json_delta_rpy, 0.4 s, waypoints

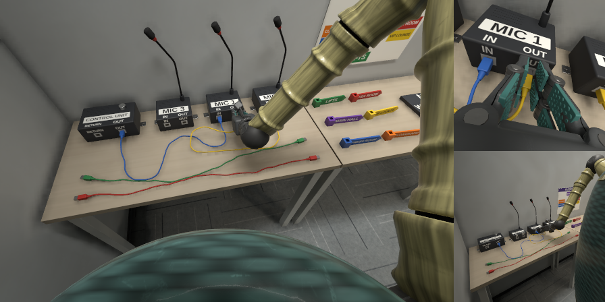R 742 -52 58, 86 17 -48, 19 -98 0, 14. Base. Camera 125 -1 633, 61 -1 -79, -1 -100 0

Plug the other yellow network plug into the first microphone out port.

{"arm": {"position": {"x": 2.8, "y": 0.4, "z": -0.4}, "rotation": {"roll": 1.8, "pitch": -9.7, "yaw": -0.2}, "grip": 0.00}, "base": {"forward": 0.1, "left": 0.0, "turn_left": 0.0}}
